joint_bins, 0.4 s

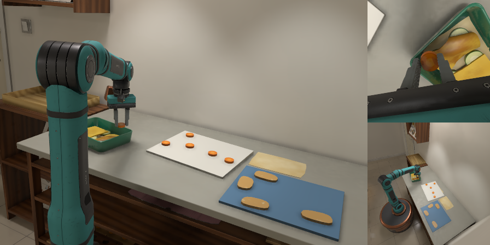R joints -19 -4 110 -1 74 -26, 576 177 101, 0 -1 -100, -71 71 -1, 33. Camera -574 -574 600, 87 35 -33, 40 -92 7

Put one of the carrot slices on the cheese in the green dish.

97 138 117 128 129 159 73
